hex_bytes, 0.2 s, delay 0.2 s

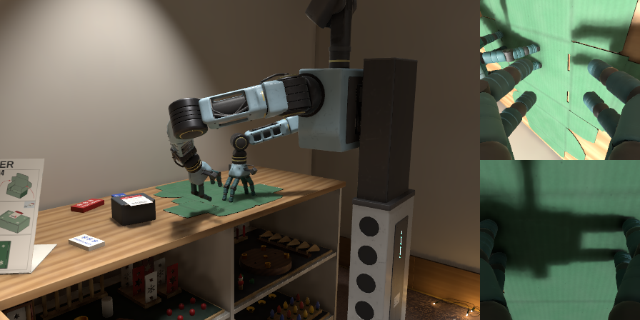R -3 455 1671, 0 100 1, -68 0 -73, 112, tips 19 -66 131, 19 66 131, -19 66 131, -19 -66 131. L -107 389 1505, 36 75 55, -54 65 -53, 50, tips 19 33 131, 19 -33 131, -19 -33 131, -19 33 131. Base. Camera 1230, 0 18 98, 100 0 0

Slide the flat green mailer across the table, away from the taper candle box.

8008008008008008000008008008008008008008008008008008008008008008008008008008D4800800800800800800800800800800800800800800800
